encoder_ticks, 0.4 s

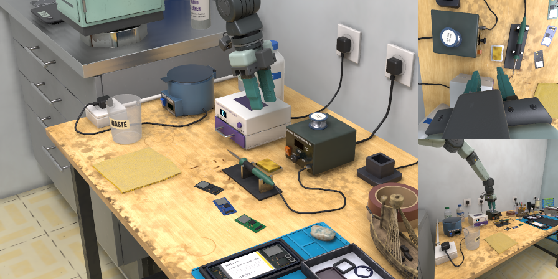R joints -5 74 3 61 3 30 -13, 671 68 150, 25 11 -96, 29 -96 -3, 36. Camera 1819 -719 794, -77 43 -47, 51 86 -4
1989,2890,2087,2739,2082,2389,1896,36

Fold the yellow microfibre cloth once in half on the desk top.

2039,2866,2041,2814,2090,2453,1936,26
